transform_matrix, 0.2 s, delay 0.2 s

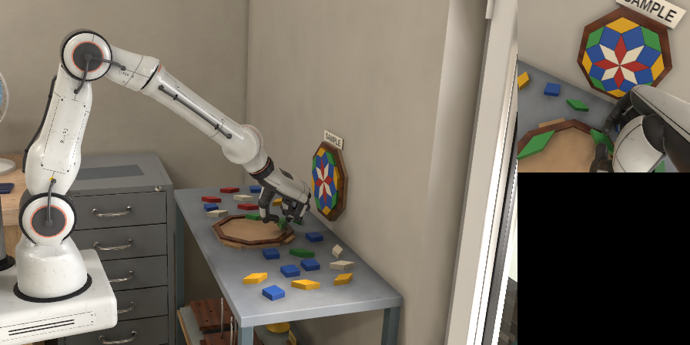R 658 29 34, 5 22 -97, 99 -15 1, 9, tips 24 44 155, 26 84 157, 9 64 88, -15 60 80, -31 59 72. Base. Camera -21 -1311 618, 39 87 -28, 92 -40 3
matrix: 0.148 0.988 0.046 0.658 0.962 -0.154 0.223 0.029 0.228 0.012 -0.974 0.034; gripper: 0.009; thumb: 0.024 0.044 0.155; index: 0.026 0.084 0.157; middle: 0.009 0.064 0.088; ring: -0.015 0.060 0.080; little: -0.031 0.059 0.072
base: 0.000 0.000 0.000

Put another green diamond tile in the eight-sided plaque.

matrix: 0.155 0.987 0.049 0.658 0.960 -0.162 0.230 0.029 0.235 0.012 -0.972 0.023; gripper: 0.000; thumb: 0.024 0.049 0.152; index: 0.026 0.078 0.154; little: -0.031 0.059 0.073
